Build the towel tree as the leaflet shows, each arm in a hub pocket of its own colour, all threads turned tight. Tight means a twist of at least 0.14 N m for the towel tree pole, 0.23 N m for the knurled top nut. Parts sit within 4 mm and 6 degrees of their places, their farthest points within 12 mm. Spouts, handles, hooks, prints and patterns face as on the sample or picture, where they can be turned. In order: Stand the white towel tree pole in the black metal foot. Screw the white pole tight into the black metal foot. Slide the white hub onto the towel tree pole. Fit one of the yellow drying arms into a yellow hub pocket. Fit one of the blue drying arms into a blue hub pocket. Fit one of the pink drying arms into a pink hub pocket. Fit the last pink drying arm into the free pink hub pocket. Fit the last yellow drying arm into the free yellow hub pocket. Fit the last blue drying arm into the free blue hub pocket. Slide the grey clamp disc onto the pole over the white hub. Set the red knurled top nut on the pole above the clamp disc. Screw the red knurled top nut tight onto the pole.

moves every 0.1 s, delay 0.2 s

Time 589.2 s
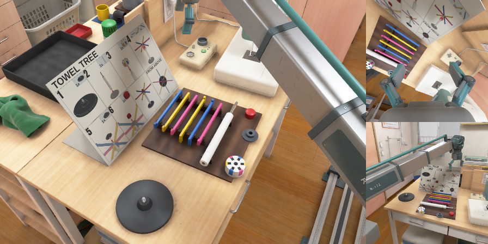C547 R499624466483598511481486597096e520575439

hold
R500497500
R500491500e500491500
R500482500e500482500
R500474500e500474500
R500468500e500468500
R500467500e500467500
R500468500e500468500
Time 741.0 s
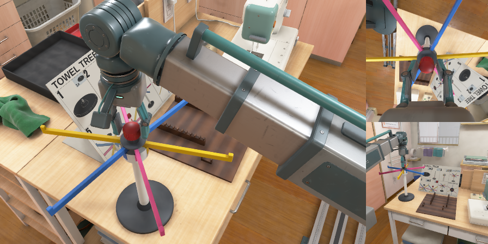C547 R474619355501600499400501509045e495568344

R500500500499428500500
R500500500499428500500
R500500500499428500500
R500500500500428501500
R500500500500428501500
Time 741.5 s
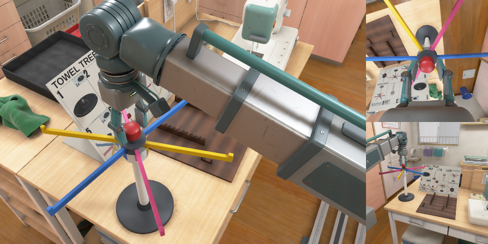C547 R474619355501600499444500417045e494568344

R500499500500427501500
R500499500500427500500
R500500500500428500500
R500500500500428500500
R500500500499428500500
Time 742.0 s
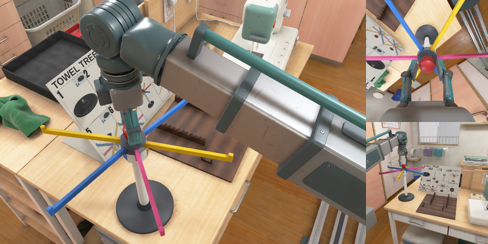C547 R474619355500600500545500410045e495568344

R500500500499428500500
R500500500499428500500
R500500500500428500500
R500500500500427501500
R500500500500429501500
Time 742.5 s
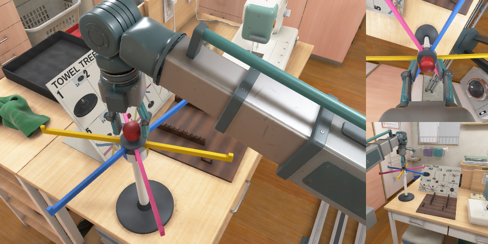C547 R474619355501600499600499494045e494568345

R500500500499439500500
R500500500500453500460
R500500500500472500460
R500500500500486500460
hold
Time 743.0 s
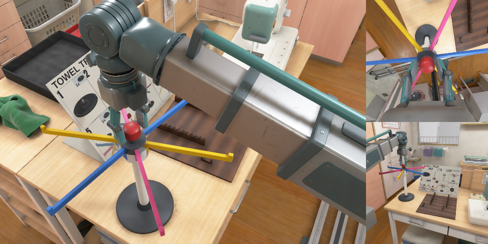C547 R473619355501600500567500574045e494568344

R500500500500499500465
hold
hold
hold
hold
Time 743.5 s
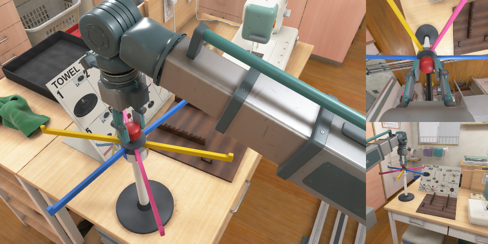C547 R474619355501600500561500579032e495568344

R500500500500512500500
R500500500500526500500
R500500500500545500500
R500500500500558500500
R500500500500567500500
R500500500500571500500
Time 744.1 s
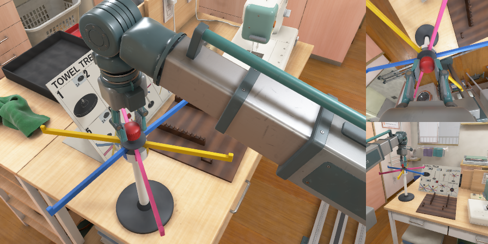C547 R474619355501600500584500554032e495568344

R500500500501572499500
R500500500501572499500
R500501500501572499500
R500501500501572499500
R500501500500573499500
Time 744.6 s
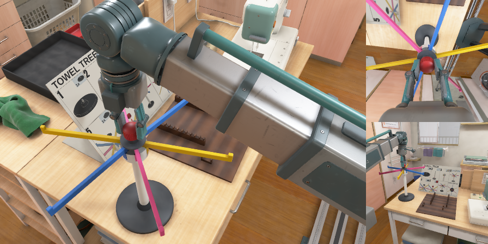C547 R474619355500600499590500456032e495568344

R500501500500573499500
R499501500500573499500
R499501500500572499500
R499501500500572499500
R499501500500572499500
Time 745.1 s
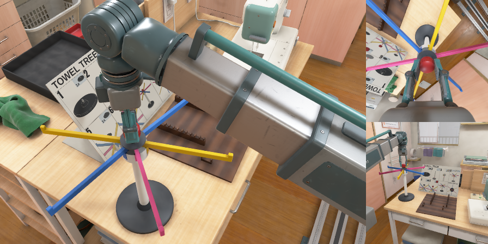C547 R474619355500600500505500400032e495568344

R499501500500572499500
R500501500500572499500
R500501501500572499500
R500501501500573499500
R500501501500573499500
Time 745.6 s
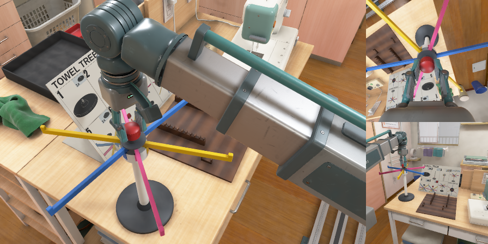C547 R474619355500600500416500446032e495568344

R500501500500573499500
R500501500500572499500
R500501500500572499500
R500501500500572499500
R500502500500572499500
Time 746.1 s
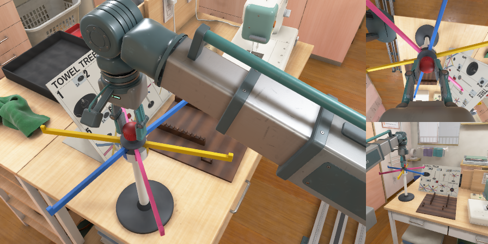C547 R474619355500600500412500547032e495568344

R500502500500573499500
R500502500500571499500
R500502500499561499500
R500502500499547499500
R500502500499529500500
